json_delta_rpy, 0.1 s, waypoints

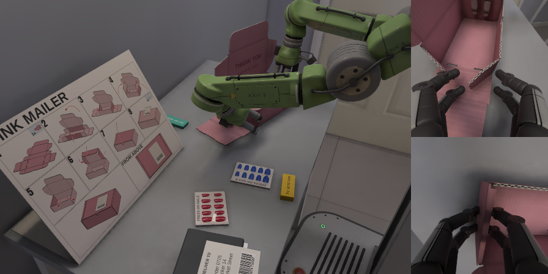R 409 -129 33, 5 10 -99, 7 99 10, 3, tips 19 -5 145, 18 14 147, -18 10 146, -18 -9 146. L 416 125 33, -2 -71 -71, -100 3 0, 64, tips 18 36 146, 18 -44 145, -18 -36 147, -18 36 147. Base. Camera 33 893 612, 45 -66 -60, -83 -56 0

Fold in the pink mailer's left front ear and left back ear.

{"right": {"position": {"x": 0.0, "y": 1.0, "z": -0.2}, "rotation": {"roll": 0.3, "pitch": 0.0, "yaw": 1.2}, "grip": 0.00, "thumb": {"thumb_x": -0.8, "thumb_y": 18.9, "thumb_z": -11.0}, "index": {"index_x": -1.0, "index_y": -33.5, "index_z": -18.6}, "middle": {"middle_x": -1.0, "middle_y": -25.0, "middle_z": -14.1}, "ring": {"ring_x": -1.0, "ring_y": 29.6, "ring_z": -15.9}}, "left": {"position": {"x": 0.2, "y": -2.4, "z": -0.6}, "rotation": {"roll": 0.7, "pitch": 0.1, "yaw": -0.3}, "grip": 0.47, "thumb": {"thumb_x": 0.0, "thumb_y": -0.9, "thumb_z": 0.3}, "index": {"index_x": 0.0, "index_y": 5.1, "index_z": 1.8}, "middle": {"middle_x": 0.0, "middle_y": -0.1, "middle_z": -0.1}, "ring": {"ring_x": 0.0, "ring_y": -0.2, "ring_z": -0.1}}, "base": {"forward": -0.1, "left": 0.0, "turn_left": 0.0}}
